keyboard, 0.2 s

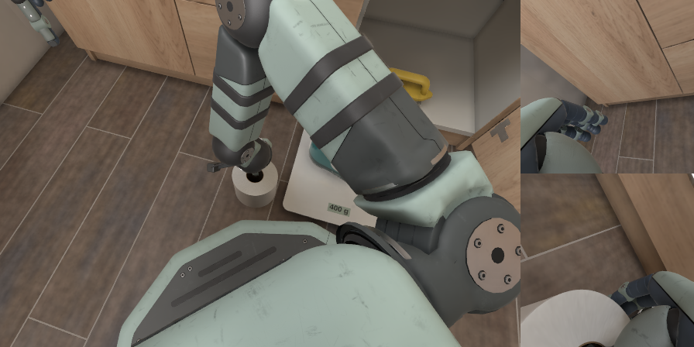R -7 649 324, 6 99 -15, 11 14 98, 28, tips 14 19 105, 18 60 105, 3 58 105, -11 55 102. L -268 241 331, 18 98 1, 45 -8 -89, 81, tips 13 10 103, 18 -89 104, 3 -89 105, -11 -90 102. Camera 764, 0 91 42, 100 0 0

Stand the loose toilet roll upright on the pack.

R> d20 r39 w2 e8 x15
